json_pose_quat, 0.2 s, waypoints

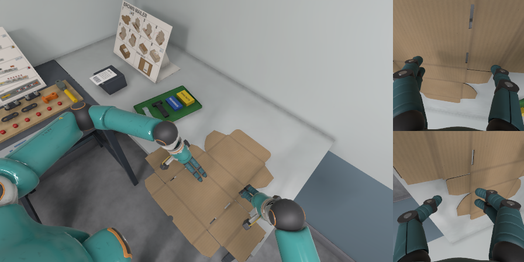R 544 -171 71, 28 30 -91, 6 94 33, 63, tips 0 -41 145, 12 39 146, -12 39 146. L 504 94 45, 25 -15 -96, 9 99 -13, 126, tips 0 73 146, 12 -74 147, -12 -74 147. Base. Camera 240 -182 759, 44 41 -80, 70 -72 2
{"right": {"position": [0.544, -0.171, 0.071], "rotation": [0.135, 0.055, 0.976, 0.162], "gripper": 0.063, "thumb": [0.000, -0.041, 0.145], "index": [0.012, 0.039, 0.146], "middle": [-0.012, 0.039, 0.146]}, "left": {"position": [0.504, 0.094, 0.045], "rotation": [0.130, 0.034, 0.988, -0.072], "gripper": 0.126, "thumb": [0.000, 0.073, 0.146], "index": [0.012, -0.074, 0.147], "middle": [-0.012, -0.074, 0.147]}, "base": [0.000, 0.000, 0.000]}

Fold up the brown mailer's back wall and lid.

{"right": {"position": [0.569, -0.183, 0.090], "rotation": [0.163, 0.129, 0.930, 0.304], "gripper": 0.058, "thumb": [0.000, -0.042, 0.145], "index": [0.012, 0.041, 0.146], "middle": [-0.012, 0.040, 0.146]}, "left": {"position": [0.462, 0.079, 0.040], "rotation": [0.137, 0.033, 0.988, -0.055], "thumb": [0.000, 0.075, 0.146]}}
